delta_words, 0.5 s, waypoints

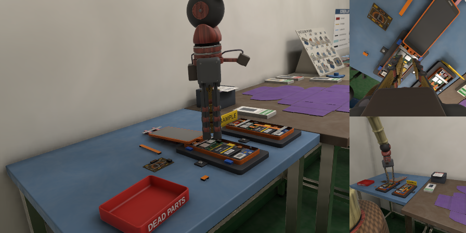R 75 228 653, 1 100 5, 9 -5 99, 29. Base. Camera 1088, -2 28 96, 100 8 0

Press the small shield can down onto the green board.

R left 10 down 3 near 5 tipnear 15 ccw 29 tipright 5 close 29 B500500500
